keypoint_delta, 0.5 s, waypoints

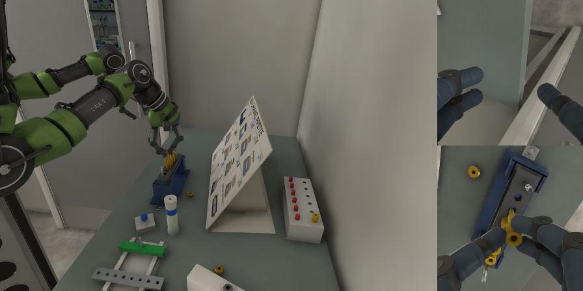R -152 374 657, -2 100 1, -93 -2 -36, 5, tips 0 -11 145, 12 9 146, -12 12 146. L -316 367 947, 51 85 15, -85 48 20, 50, tips 0 34 146, 12 -33 147, -12 -33 147. Base. Camera 533, 1 47 88, 100 -2 0

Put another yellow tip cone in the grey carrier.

R500534500495500498504500501t500504498i500497499m500497499 L500500500496502501504498499t500500500i500500500m500500500 B500500500
